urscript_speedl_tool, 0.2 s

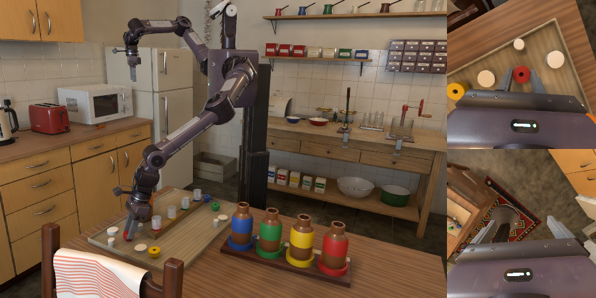R -495 151 1777, 0 100 0, -33 0 94, 110. L -315 609 964, -31 93 -18, -51 0 86, 36. Base. Camera 646, 1 29 96, 100 -3 0

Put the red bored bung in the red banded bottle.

speedl(in_tool([0.000, 0.000, 0.000, 0.00, 0.00, 0.00]), a=5) # right
rq_move(0) # right
speedl(in_tool([0.017, -0.004, -0.052, 0.00, -0.01, 0.00]), a=5) # left
rq_move(194) # left
set_base([0.000, 0.000, 0.00])
